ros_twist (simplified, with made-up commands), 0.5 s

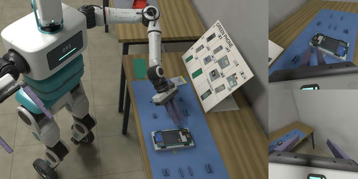R 387 -386 424, 87 -4 -48, -15 -97 -19, 128. L 652 192 52, 70 -13 -70, -18 -98 0, 23. Base. Camera 814 -580 1102, -32 57 -75, 82 57 9

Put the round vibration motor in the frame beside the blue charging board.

right_twist: {linear: {x: 0.000, y: 0.000, z: 0.000}, angular: {x: 0.00, y: 0.00, z: 0.00}}
right_gripper: {position: 0.128}
left_twist: {linear: {x: 0.004, y: 0.020, z: -0.029}, angular: {x: 0.01, y: 0.00, z: -0.16}}
left_gripper: {position: 0.023}
cmd_vel: {linear: {x: 0.000, y: 0.000}, angular: {z: 0.000}}
